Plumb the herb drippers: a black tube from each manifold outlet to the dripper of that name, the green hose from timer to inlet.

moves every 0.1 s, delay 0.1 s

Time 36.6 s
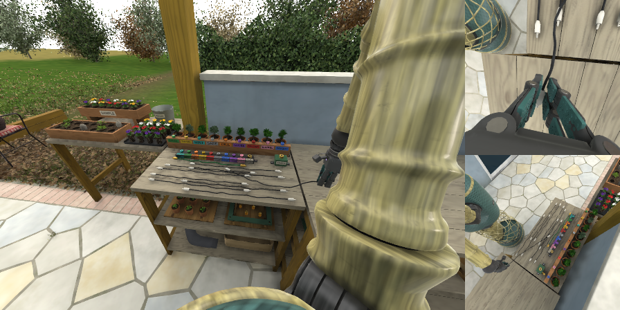C535 R605620371500600500536500593012e558463324 E464535

R527490465499505499500e480499501
R530491468499505499500e482502509
R532491472499505500500e487505513
R533492476499505500500e493508516
R534493478499505499500e495510520
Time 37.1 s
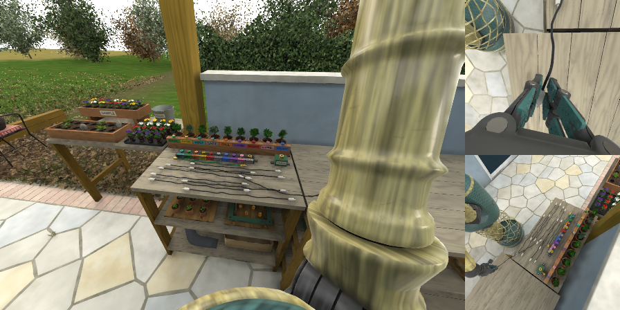C535 R619615355499600500544500590012e552463325 E464535

R532494481500504499500e497511521
R519496489e498508514
Re498504506
R500499499
hold
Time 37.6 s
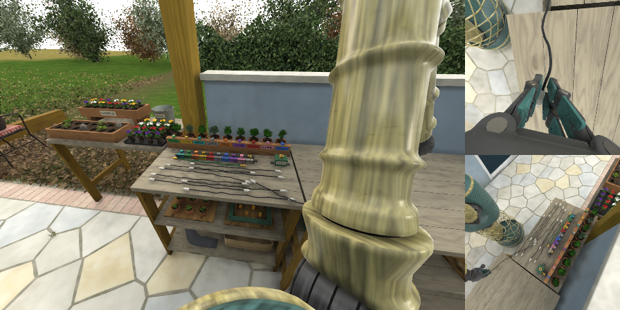C535 R630614349500600500548500588012e551467332 E464535

hold
hold
R499500500
R499500501
hold
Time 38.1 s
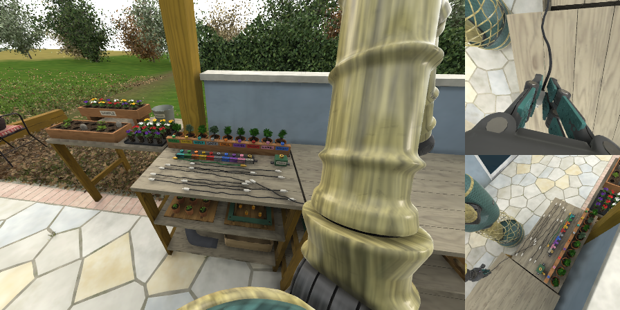C535 R630614349500600500548500588012e551467333 E464535

hold
hold
R500499500
R498498505e498500500
R493496515e494500500
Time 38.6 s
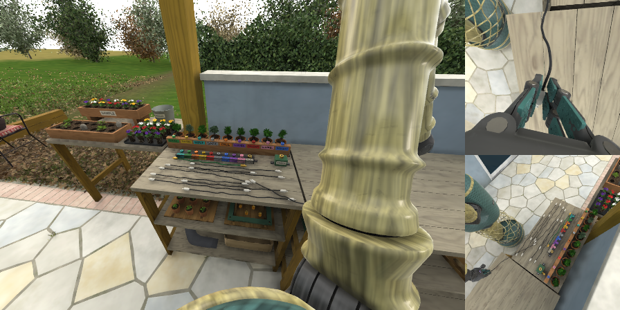C535 R630614350500600500548500588012e551467333 E464535

R488492525e489500501
R482489535e484499500
R476485543500499500500e482498497
R470481550e479497495
R462477556501499501500e478496492
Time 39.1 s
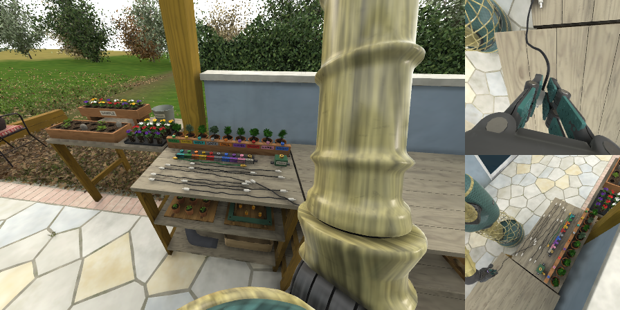C535 R621608368500600499548500588012e543467333 E464535

R454473559501499501500e477495489
R446468560e478493486
R438464559501499500500e480492483
R432460555e483491481
R427458550e486492480
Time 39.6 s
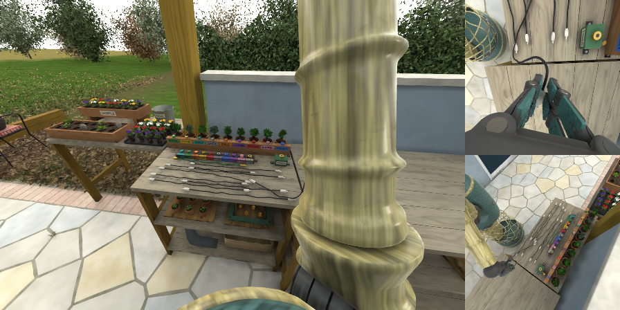C535 R588589404501600499546500589012e526463325 E464535

R425457543e490492480
R425457536e493492481
R428459528500501502500e496493483
R433462521e498494485
R440466515501501501500e499495487
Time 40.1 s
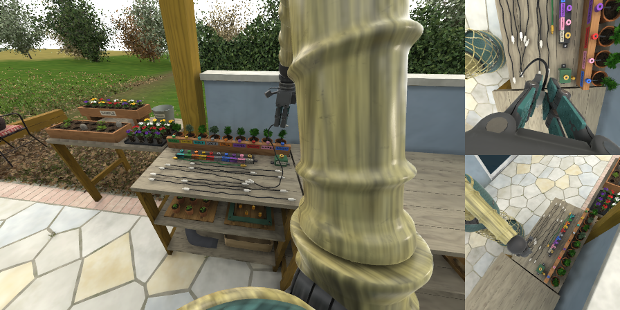C535 R548566422501600499547500588012e520460316 E464535

R449471510501502501500e500495489
R461478505e501497493
R473484503e502498495
R485491502e502499498
Re502499499
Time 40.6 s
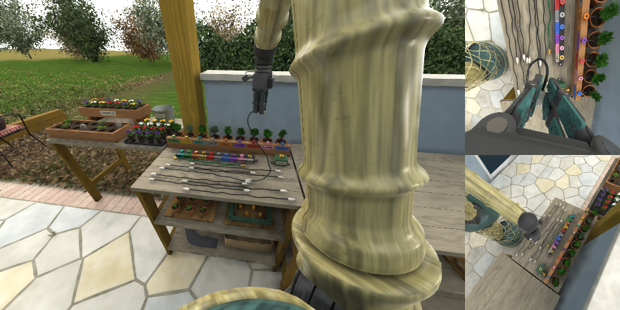C535 R529555426500600500548500588012e519458313 E464535

R499499499
hold
hold
hold
R500500500
R493504503503503502500
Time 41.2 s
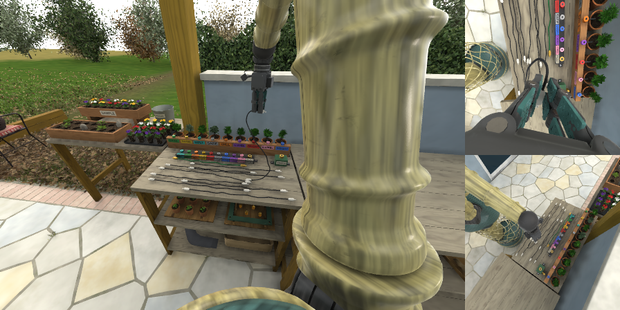C535 R529555426500600500548500588012e520458312 E464535

R481511509509506505500
R472516513514508506500
R470516514515509507500
R470516513515510508500
R471517514516510508500
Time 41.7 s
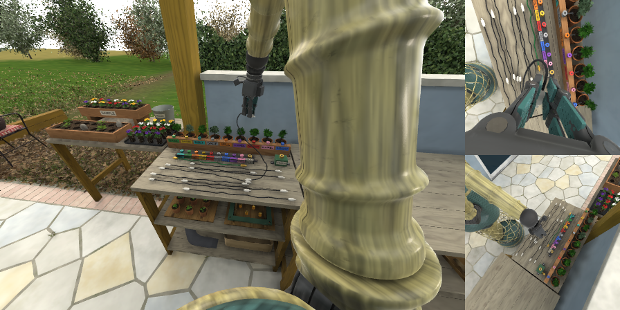C535 R517562432492598520560489579012e516458310 E464535

R471518514516509507500
R470518513515509508500
R471518512515509508500
R472518512516509508500
R472519512516509508500
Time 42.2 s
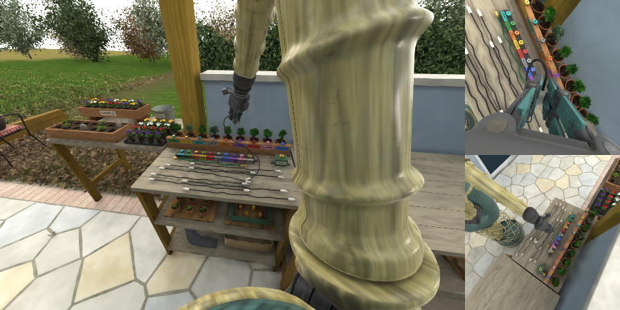C535 R500574440485584552577477560012e513459310 E464535

R471519511515509508500
R472520510515509508500
R472520510515510508500
R473521509515509508500e524513536
R472521509516509508500e519517540
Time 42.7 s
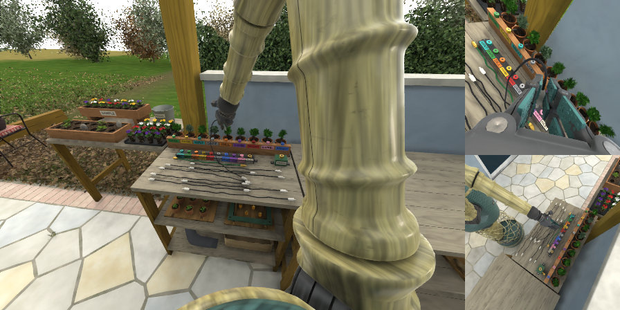C535 R486584446486566573588475540012e520461320 E464535

R472521509516509508500e512522542
R473521509515509508500e499526541
R473521508515509508500e487528539
R472521508516509507500
R473521510516509507500
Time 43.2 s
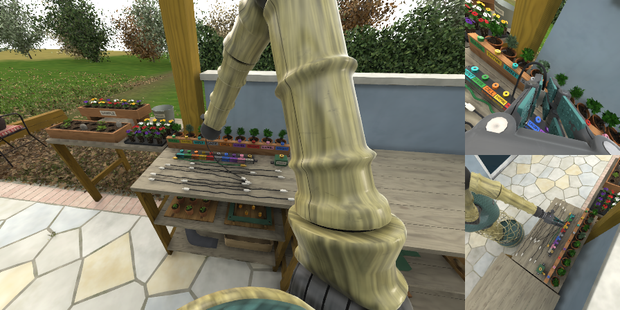C535 R470597451494538592597480514012e517477344 E464535

R475521513515509508500
R480518518515509508500e462538526
R486514523515509507500e464538523
R493510528515509507500e472538523
R500505531515509507500e479537522
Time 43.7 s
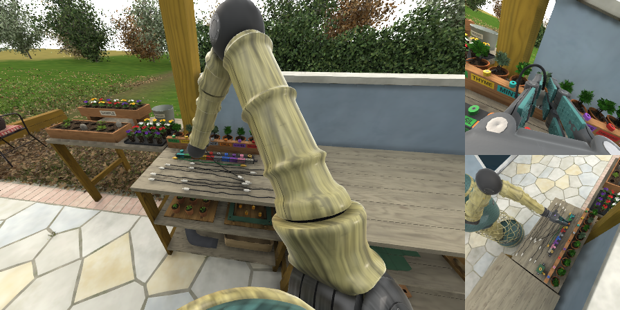C535 R461606463508511599600493493012e499497359 E464535

R504503536512507506500e487532520
R505502541507503503500
R505501536502501501500
R504501523
R502499510
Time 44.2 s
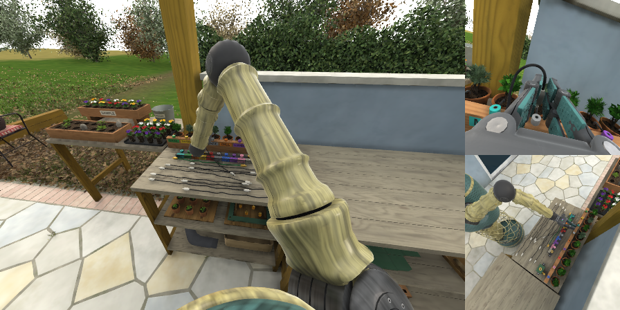C535 R463607481515500599599500485012e497509367 E464535

hold
hold
hold
hold
hold
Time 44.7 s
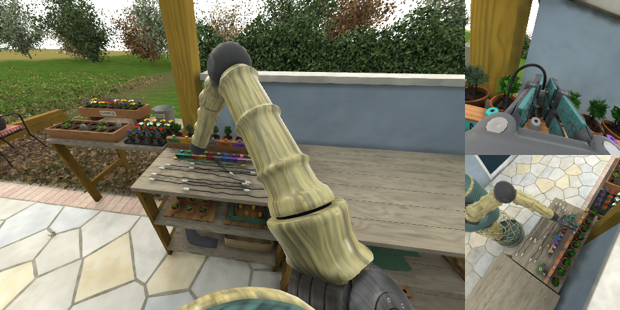C535 R463607482514500599599500486012e497510368 E464535

hold
hold
hold
hold
hold
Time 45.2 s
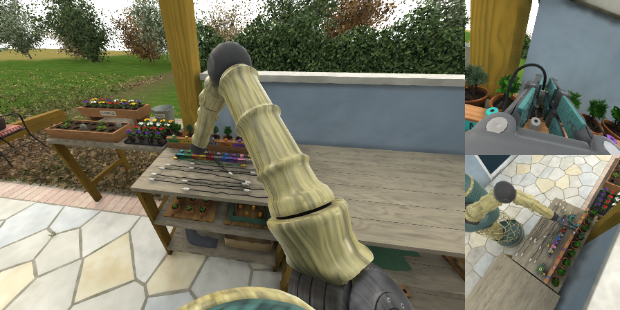C535 R463607482514501599599500486012e497510368 E464535

hold
hold
hold
hold
R504516498
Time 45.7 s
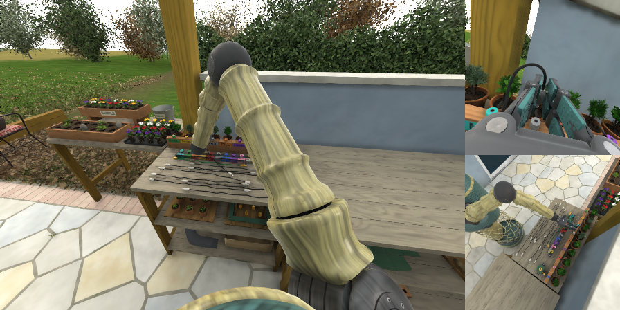C535 R463607482514501599599500486012e497510368 E464535

R508532497e494520510
R507528502
R502514506
R502504504e506507506
R503502502e512505508
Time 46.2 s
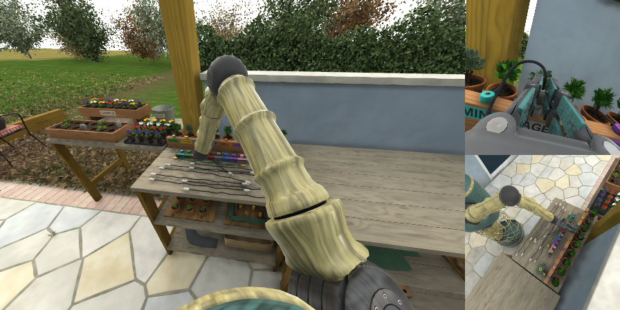C535 R465618483514500599599500486012e496517372 E464535

R501503503500500500500e513505508
R498504504e510506507
R499508501e505508506
R500510500
R500515500
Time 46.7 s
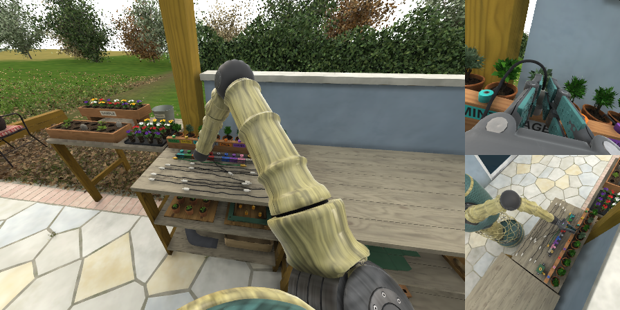C535 R465619484515499599599500485012e501521376 E464535

R500519500498500500500
R500519500499500500500
R500516499501500500500
R500515500496499500500
R500514502489499501500
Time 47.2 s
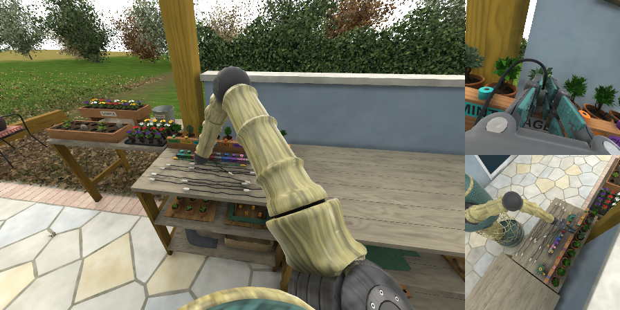C535 R465621484515494599599500485012e499524378 E464535

R501514502491500501500
R499514500497500500500
R500514500
R500514500
hold
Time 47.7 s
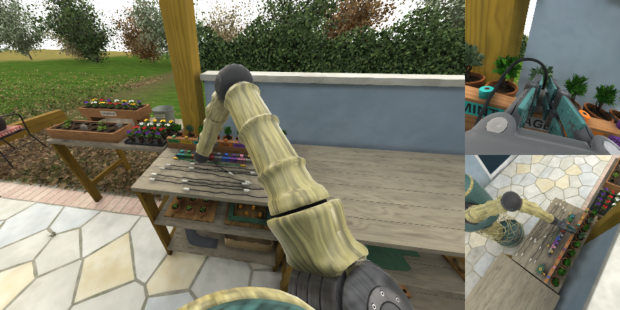C535 R465621485515498599599500485012e501523377 E464535

hold
R500506500497500500500
R500499500498500500500e500494497
R500498500
R500498500
hold
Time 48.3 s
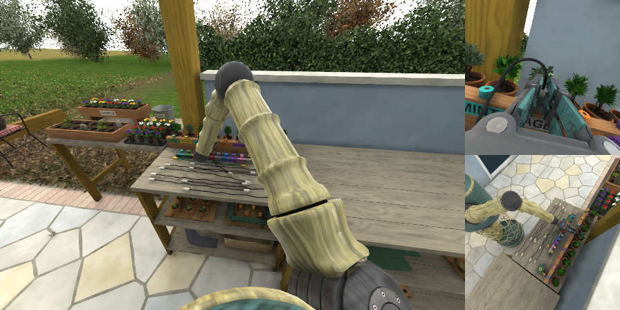C535 R466620484515500599599500485012e501521375 E464535

hold
R500498500500500500513
hold
hold
hold
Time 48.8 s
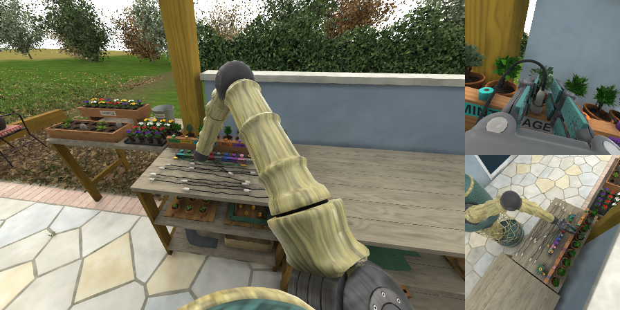C535 R466620484514500599599500486025e501521376 E464535

R498500488
R495498466
R493495451e492481486
R492494447e490481485
R493496454497500498531e494480485
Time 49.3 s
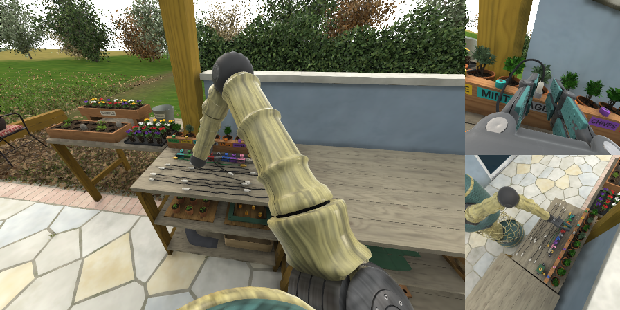C535 R463619466514500599599500486025e499513371 E464535

R495497464490501496500
R496497472485501495500
R497496475483501495500
R499497478482501495500
R501500479481499495500
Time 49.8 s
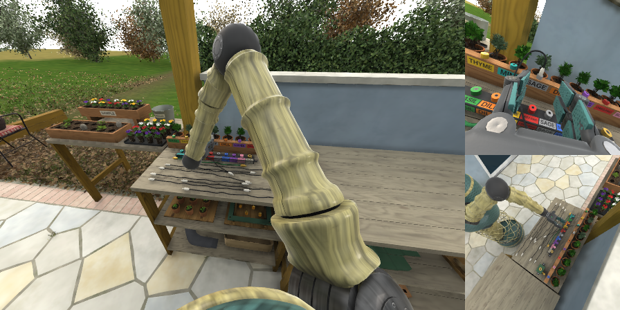C535 R461617449516525595598488487056e504499363 E464535

R505502480482498496500e520478488
R509504482482498497500
R512507484482497497500
R514509488482495497500
R516510490482494498500
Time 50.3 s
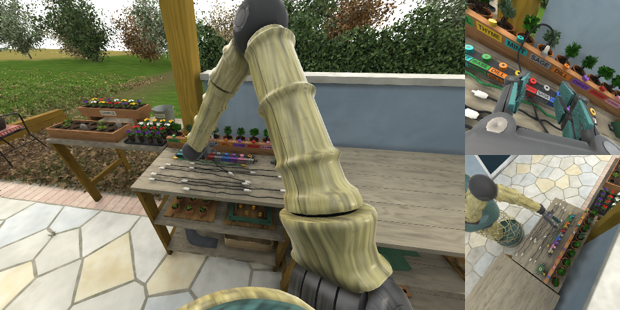C535 R466620440513555583598478499056e517490358 E464535

R516509491482494498500
R516509492483492498500
R515510492484491498500
R515509493484491498500
R514509493484490498500
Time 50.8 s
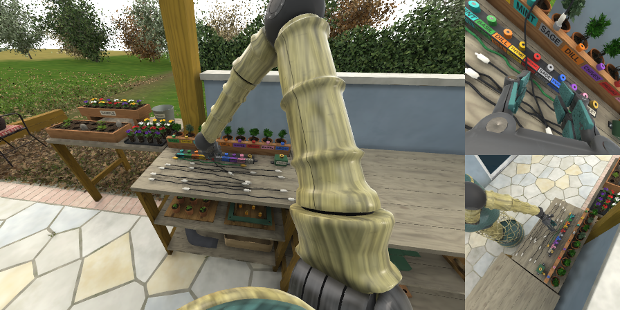C535 R475626435505578562595478521056e533486358 E464535

R512508493485489498500
R513508493486489498500
R512507494486488498500
R511507494486488497500
R511506494486488497500
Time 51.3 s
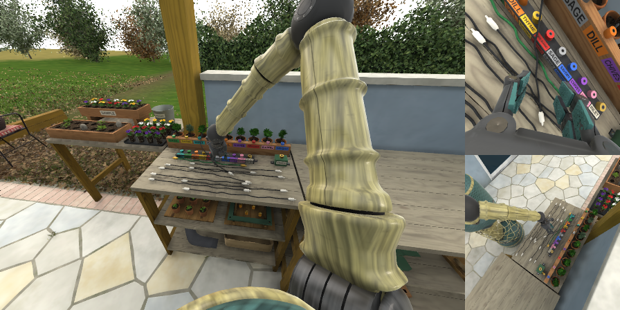C535 R481630432497591542588483544056e546488359 E464535

R510506494487487497500
R510506494487486497500
R509505495488486497500
R508505495488487496500
R508505495488487495500
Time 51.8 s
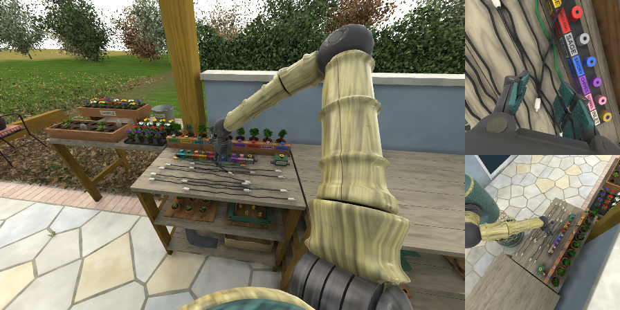C535 R487633429496599515571493570056e571505369 E464535

R510506495489487496500
R514509493491489497500
R513507494494493498500
R506503496
hold
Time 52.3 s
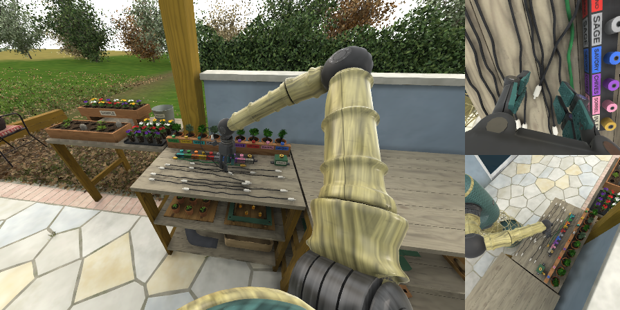C535 R492637426499600500559500581056e577513372 E464535

R499499499500500499500
hold
hold
R502512496501504501466
R503522493502508503500
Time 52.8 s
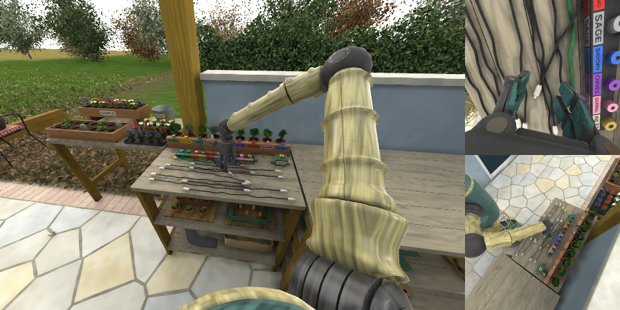C535 R492637426500600500559500581056e577513372 E464535

R503522495502506502500
R501515499501502501500
R499508499
hold
hold
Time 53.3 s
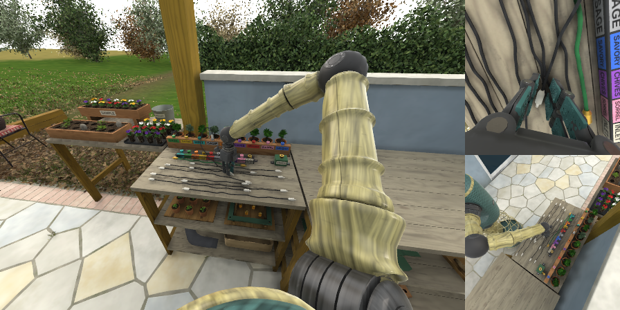C535 R493646424497600502565500576022e576515374 E464535

R500500500500500500490
hold
R500500499
hold
R500499499
R504492498500497500500
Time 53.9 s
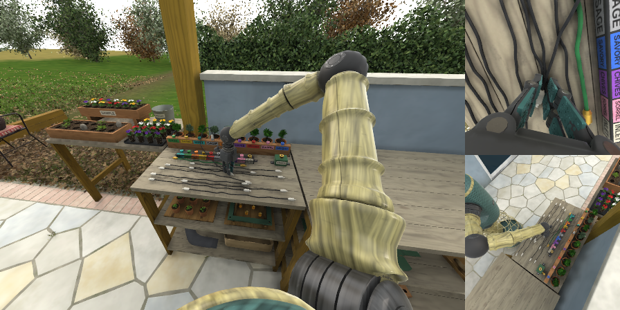C535 R494646424497600502565500576014e577515374 E464535

R508485496500492500500
R513488493500488499500
R516496491500485499500
R517500491499483499500
R518500491499482499500
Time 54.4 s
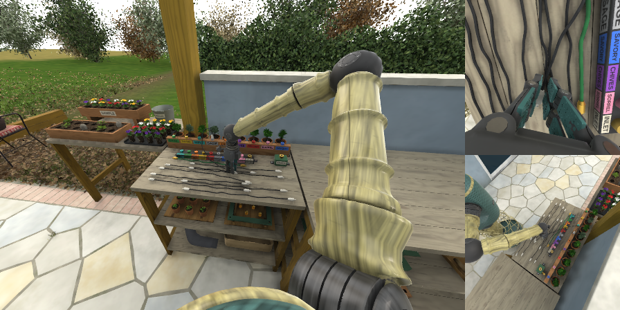C535 R499642421498600502551500586014e585515371 E464535

R518500491499483498500
R517500491500483498500
R515504492500485499500e515505495
R512509493499488499500
R507515496499493499500
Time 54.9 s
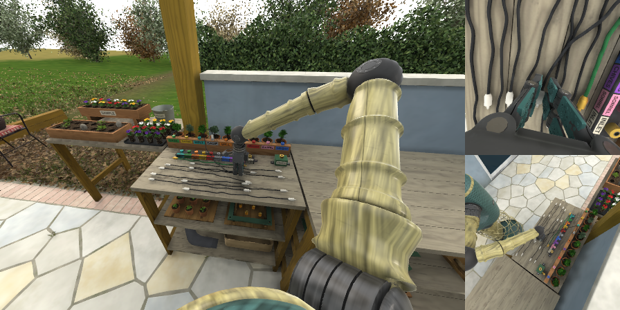C535 R509643417499600501520500598014e597519367 E464535

R502518499
R500511500
R500506499500500500486
hold
hold
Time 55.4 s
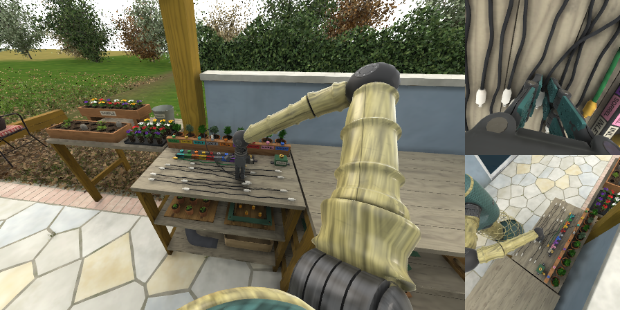C535 R510648416500600500514500599013e597521369 E464535

hold
hold
hold
R500493500502503502500
R499481501505505504500
R497476502509507506500
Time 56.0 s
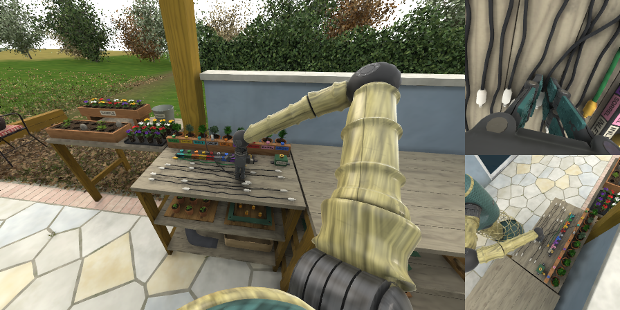C535 R511645416498600502517498599012e600520365 E464535

R494480503511510508500
R491485504512511509500
R490487506512510509500
R489488508512510508500
R487490508512510508500
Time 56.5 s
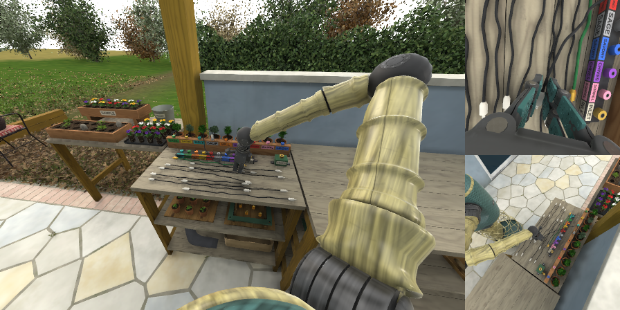C535 R507637418486597522534483593012e605516360 E464535

R485492509512510509500
R485493509512510509500
R486494510512510509500
R485494510512510510500
R485494510512511510500
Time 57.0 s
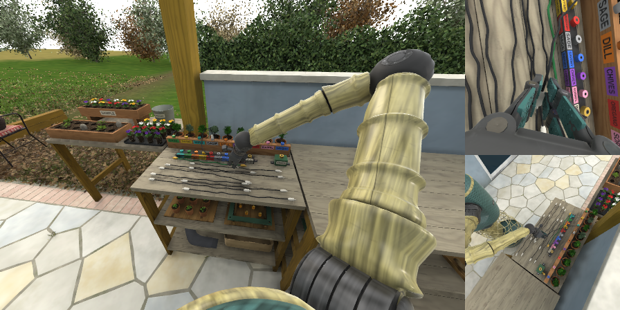C535 R499632424478584549556470577012e606518361 E464535

R485493510512511509500
R485493510512510509500
R485493510512510509500
R485493510513511509500
R485494510513511509500
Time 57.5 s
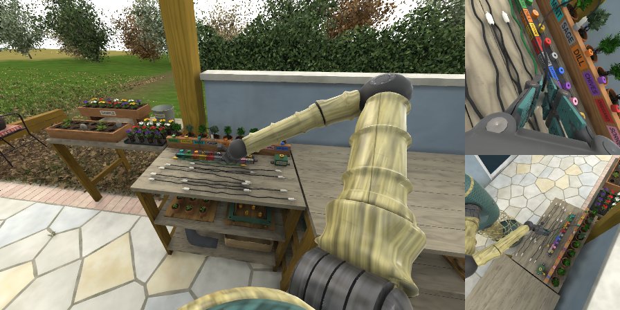C535 R491629429477569568574467559012e606529367 E464535

R485494509512510509500
R485493509512510509500
R485494509512510509500
R485494509512510509500
R486494510512510509500
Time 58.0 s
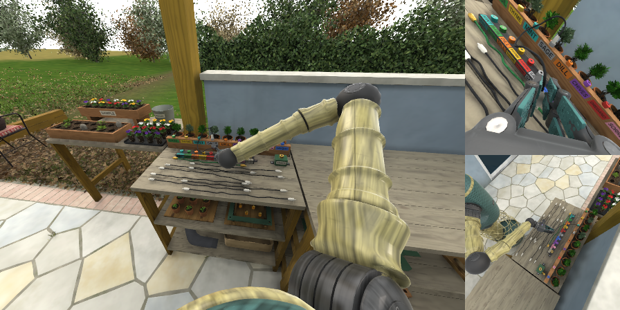C535 R483625435483548586589470535012e595535376 E464535

R486494510512510509500
R487494511512510509500
R488495512512511509500
R491496513512511508500
R492496514513510508500
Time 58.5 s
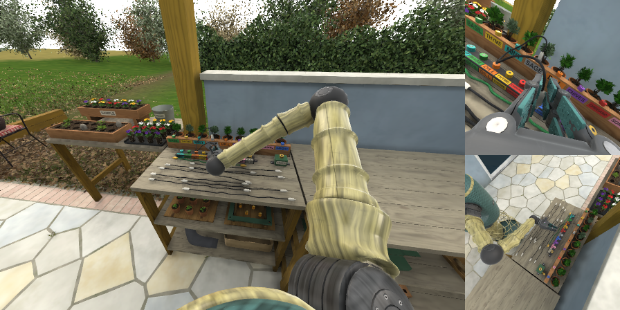C535 R476622442496523597598483508012e574541386 E464535

R494497515512510509500
R496499516512510509500
R499500522510509507500
R501501527508507505500
R502501520
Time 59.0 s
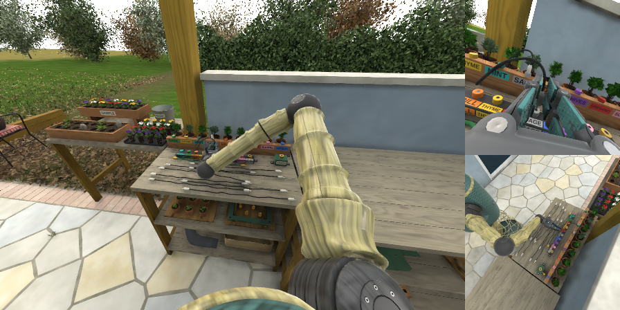C535 R474621451512503599599497489012e563547390 E464535

R501500511
hold
hold
R500500500
R500500500500500501500
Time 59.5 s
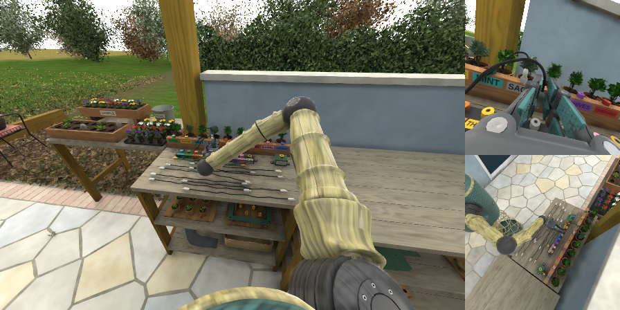C535 R474622458514500599599499486012e561549391 E464535

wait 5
R499499499
hold
hold
hold
R504516497
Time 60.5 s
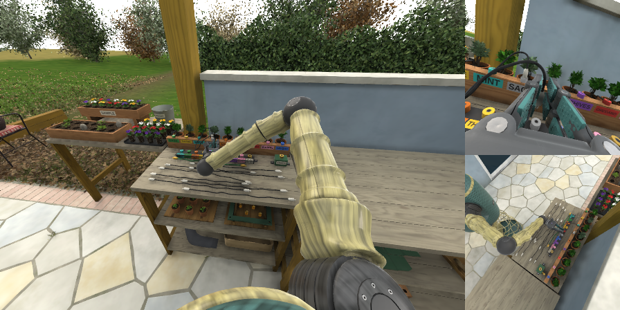C535 R474622458514500599599500486012e561549391 E464535

R508530496
R507526501
R503513506
R502505504
R502502502
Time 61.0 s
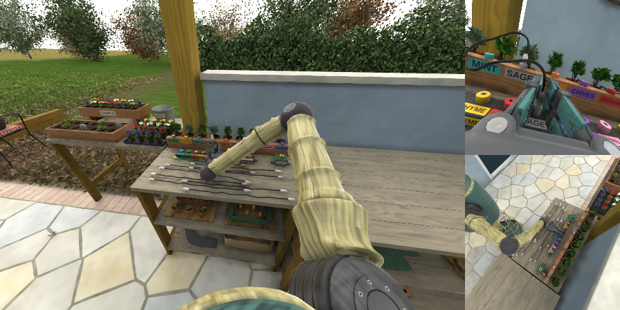C535 R477632458514500599599500486012e560554392 E464535

R500502503
R498503503
R498507501
R500511499
R500516499499500500500
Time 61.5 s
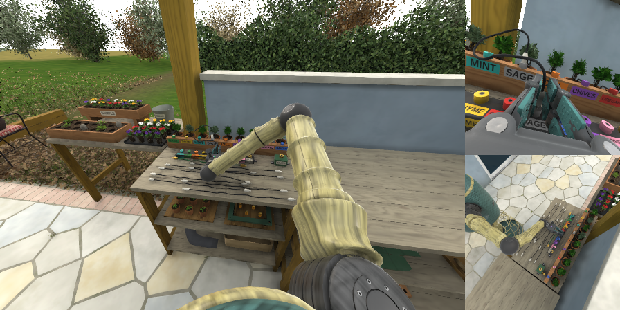C535 R477633460515499599599500485012e559555393 E464535

R500518499
R500518499499500499500e492505502
R500518499500499499500
R500517500494499500500
R500514502488500501500
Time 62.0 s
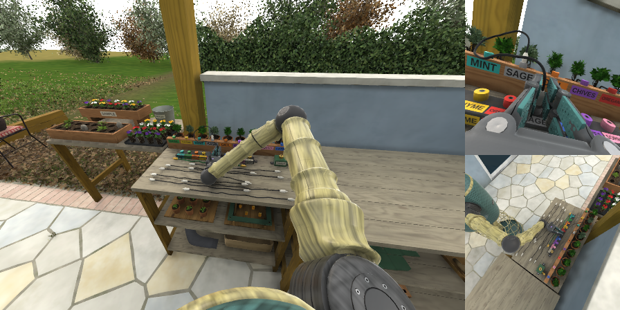C535 R477635460515496599599500485012e556557394 E464535

R499506501492500501500
R499498499499499500500
R500497499501499500500
R500496499501500500500
hold
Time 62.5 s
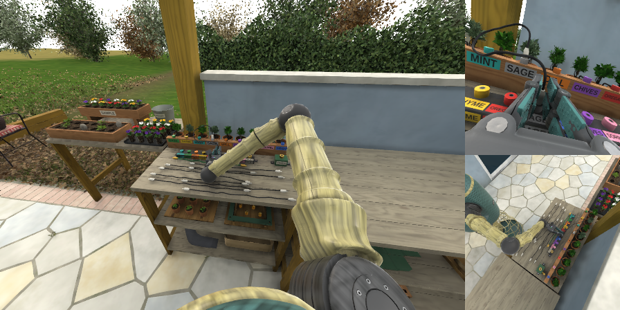C535 R477635459514501599599500486012e559556392 E464535

hold
R499496499501500500513
hold
hold
hold
R499500490500500500531
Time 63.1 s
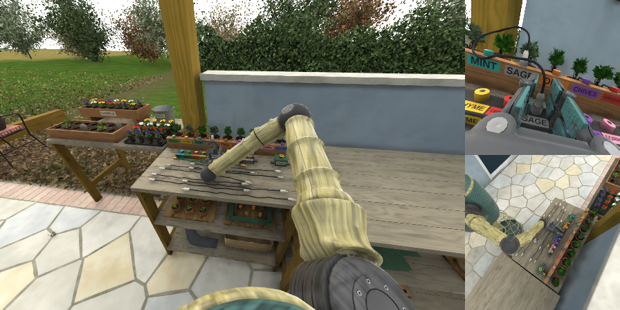C535 R477634459514500599599500486025e559556393 E464535

R496496473498500502500
R495490466495501506500
R496485472492503510500
R497484479489504513500
R496484482487504514500
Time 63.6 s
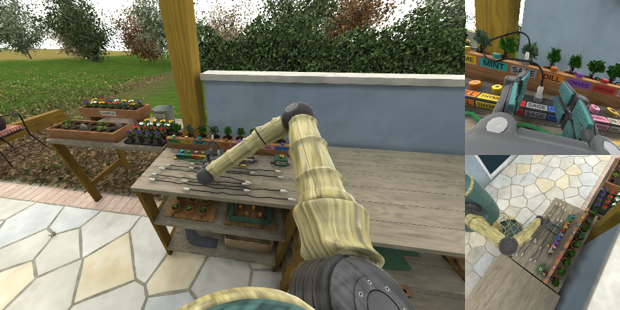C535 R475631447516509598598508484056e562554392 E464535

R494485483487504513500
R490488483487505512500
R486493484487506511500
R482498486486506511500
R480501488486507511500
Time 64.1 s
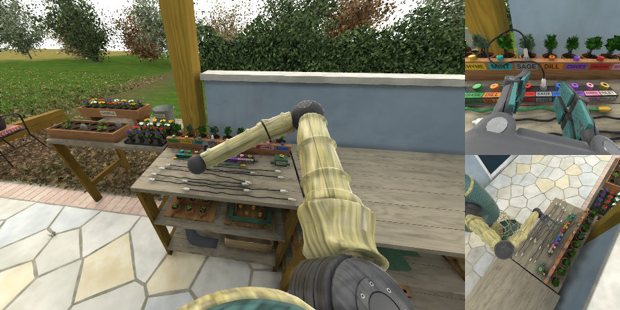C535 R470624437519539590591527469056e568552390 E464535

R480504490487508510500
R480506491487508510500
R480506492487509510500
R481506492487510509500
R482506492488511509500
